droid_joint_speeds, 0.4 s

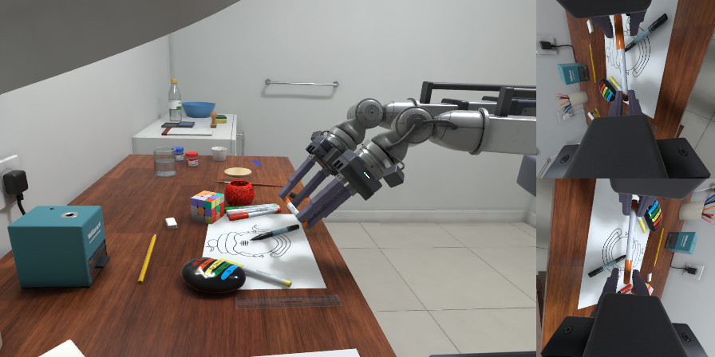R joints -2 84 71 16 -47 -106, 764 -93 833, 67 23 -71, 70 12 70, 25. L joints -17 60 92 -18 -48 -58, 748 12 835, 71 2 -70, -69 -13 -71, 9. Torso joints 512. Camera 872 568 1089, -9 -95 -31, -100 8 4

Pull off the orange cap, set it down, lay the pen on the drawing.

[0.00, 0.000, 0.000, 0.00, 0.00, 0.00, 1.00, 0.00, 0.000, 0.000, 0.00, 0.00, 0.00, 1.00, 0.000]
